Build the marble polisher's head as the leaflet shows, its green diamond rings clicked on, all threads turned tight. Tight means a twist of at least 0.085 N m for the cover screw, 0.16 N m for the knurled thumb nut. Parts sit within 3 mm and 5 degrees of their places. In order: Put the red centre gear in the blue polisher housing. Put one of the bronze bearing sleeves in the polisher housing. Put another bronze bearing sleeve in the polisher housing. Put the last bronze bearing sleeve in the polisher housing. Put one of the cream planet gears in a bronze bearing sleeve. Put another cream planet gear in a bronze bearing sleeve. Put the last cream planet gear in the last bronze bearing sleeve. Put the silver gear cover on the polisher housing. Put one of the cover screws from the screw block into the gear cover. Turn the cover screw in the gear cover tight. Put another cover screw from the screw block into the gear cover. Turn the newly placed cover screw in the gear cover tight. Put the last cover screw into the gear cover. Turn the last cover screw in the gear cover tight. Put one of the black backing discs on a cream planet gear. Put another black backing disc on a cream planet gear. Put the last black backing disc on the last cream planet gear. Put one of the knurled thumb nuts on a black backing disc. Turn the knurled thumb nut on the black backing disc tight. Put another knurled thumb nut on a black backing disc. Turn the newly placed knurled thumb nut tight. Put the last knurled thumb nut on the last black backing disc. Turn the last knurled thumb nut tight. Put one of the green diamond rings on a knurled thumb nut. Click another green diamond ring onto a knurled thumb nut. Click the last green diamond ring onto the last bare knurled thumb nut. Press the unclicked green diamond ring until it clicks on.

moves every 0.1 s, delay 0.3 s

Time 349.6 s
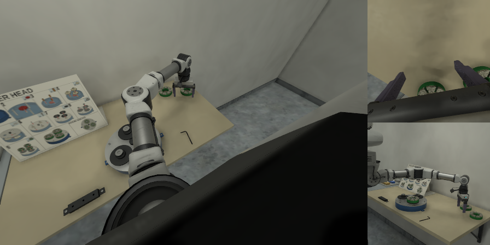C552 R501634413500600500400500506109e460573332

hold
B507494500
B518485500
B530476500
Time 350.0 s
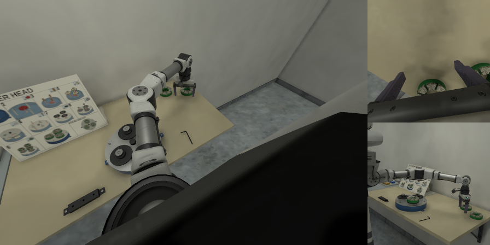C552 R501635414500600500400500506109e462573332

B537470500
B539468500
B535472500
B526479500
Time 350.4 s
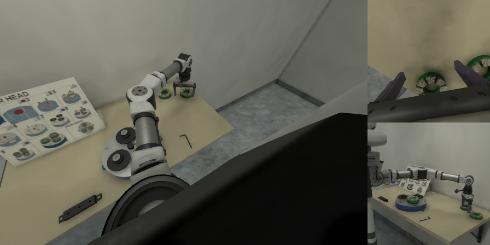C552 R501634415500600501400500506109e462573333

B513489500
hold
hold
hold
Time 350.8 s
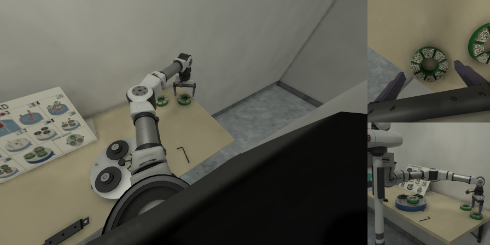C552 R501635414500600500400500506109e462573332

hold
hold
hold
hold
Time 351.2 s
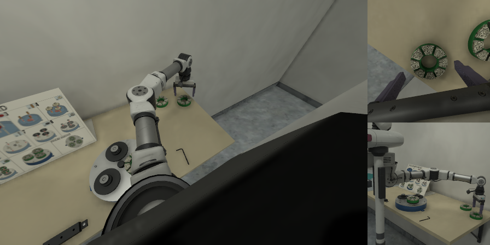C552 R501635415500600501400500506109e462573333

hold
R499513500
R499526499
R499530499
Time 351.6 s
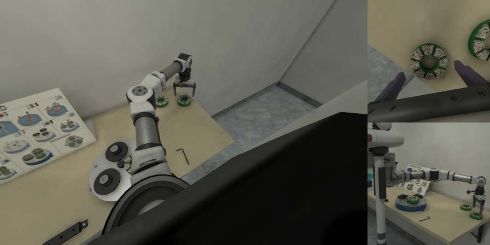C552 R501635414500600501400500506109e462573332

R500524500
R500516500
R500511500
R500505500
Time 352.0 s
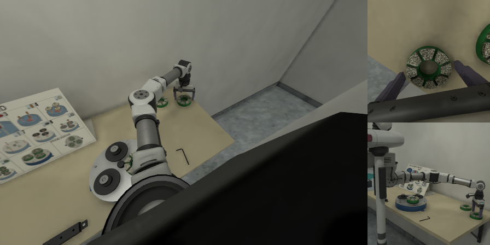C552 R501644414500600500400500506109e462577332

hold
R500500500500500500460
R500500500500500500460
R500500500500500500460
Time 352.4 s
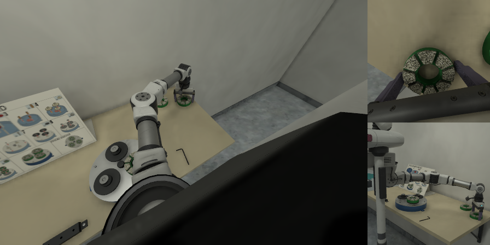C552 R501648414500600501400500506109e462580332

R500500500500500500460
R500499500500500500490
R500499500500500500490
R500499500500500500490
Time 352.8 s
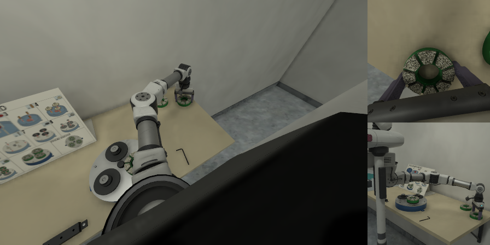C552 R501648414500600501400500506098e462580332

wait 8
R499482499
R498465496500499500500
R491456488500497500500
R484457480500496500500
R476465471500494500500
